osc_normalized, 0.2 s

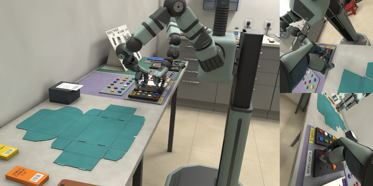R 326 68 40, 0 1 -100, 57 82 1, 3, tips 13 28 104, 13 50 105, 5 37 55, -9 36 48. L 373 286 115, -1 0 -100, 51 86 0, 21, tips 12 -23 105, 20 -56 105, 5 -56 106, -8 -34 55. Base. Camera 48 1477 557, 25 -90 -36, -96 -28 4

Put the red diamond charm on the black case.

[0.006, -0.007, -0.022, 0.000, 0.000, 0.000, 1.00, 0.000, 0.000, 0.000, 0.000, 0.000, 0.000, 0.000, 0.000, 0.000, 0.000, 0.000, 0.000, 0.000, 0.000, 0.000, 0.000, 0.000, 0.000, 0.47, 0.000, 0.000, 0.000, 0.000, 0.000, 0.000, 0.000, 0.000, 0.000, 0.000, 0.000, 0.000, 0.000, 0.000, 0.000]
